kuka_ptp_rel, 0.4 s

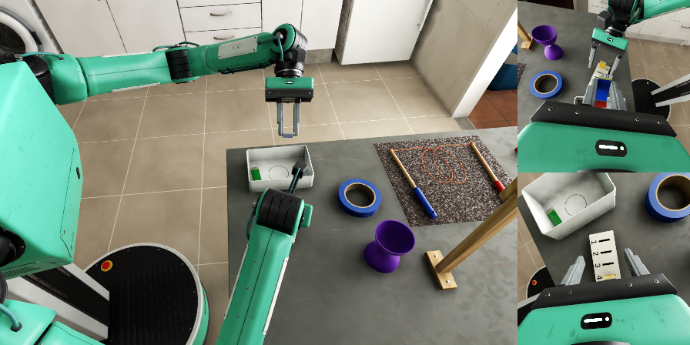R joints 44 31 -41 110 -120 86 -5, 596 -90 868, 28 47 -84, 86 -51 0, 76. L joints 70 27 -53 81 -68 85 -56, 633 39 1009, -24 -76 -60, -96 30 1, 24. Torso joints 554. Camera 440 -457 1507, 14 61 -78, 96 -26 -3

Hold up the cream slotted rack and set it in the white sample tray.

R: PTP_REL {A1 0.00, A2 0.00, A3 -0.01, A4 0.05, A5 -0.01, A6 0.01, A7 0.03}
L: PTP_REL {A1 -0.03, A2 -4.97, A3 2.97, A4 -9.03, A5 8.66, A6 7.67, A7 -9.49}
L: GRIP(13.5)
